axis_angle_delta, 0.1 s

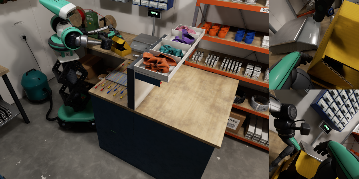R 558 43 1036, 61 9 -79, 78 11 62, 90, tips 15 -6 124, 21 99 125, 4 99 125, -13 99 121, -27 96 107. L 633 105 919, -14 -21 -97, -82 57 0, 96, tips 15 12 123, 21 -104 125, 4 -106 126, -13 -106 122, -28 -103 103. Base. Camera -347 -1875 1982, 41 66 -63, 86 -52 1

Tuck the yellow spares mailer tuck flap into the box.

right position: 0.0 -0.3 0.4; rotation: -0.23 0.96 0.15 3.3; gripper: 6.7; thumb: 0.0 1.3 0.0; index: 0.0 -1.2 0.0; middle: 0.0 -1.3 0.0; ring: 0.0 -1.2 0.0; little: 0.0 -1.0 0.2
left position: -0.4 0.1 0.1; rotation: 0.00 0.01 1.00 1.0; thumb: 0.0 0.0 0.1; index: 0.0 -0.1 0.0; middle: 0.0 0.0 0.0; ring: 0.0 0.0 0.0; little: 0.0 -0.1 -0.1
